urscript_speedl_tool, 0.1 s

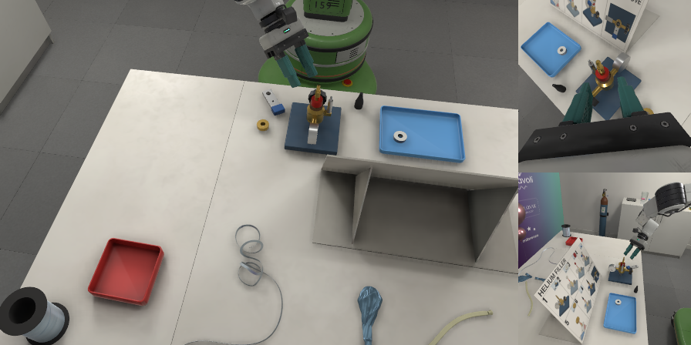R 81 676 717, 45 70 -55, -78 0 -63, 42. Base. Camera 829, -3 83 56, 100 3 0

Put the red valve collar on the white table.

speedl(in_tool([0.041, -0.002, 0.033, 0.09, 0.00, -0.07]), a=5)
rq_move(142)
set_base([0.000, 0.000, 0.00])
